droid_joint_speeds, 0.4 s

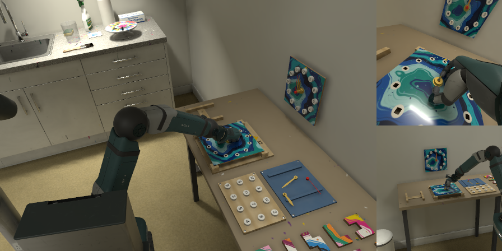R joints 56 21 106 8 35, 438 -509 19, 40 4 -92, 11 -99 1, 18, tips 17 24 106, 17 70 107, 6 43 74. Torso joints 423. Base. Camera -504 -276 872, 79 -5 -61, -13 -99 -9

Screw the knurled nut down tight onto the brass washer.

[0.00, -0.01, 0.00, 0.01, 0.04, 0.81, -0.003, 0.000, 0.000, 0.000, 0.000, 0.000, 0.000, 0.000, 0.000, 0.000, 0.000, 0.000, 0.000]
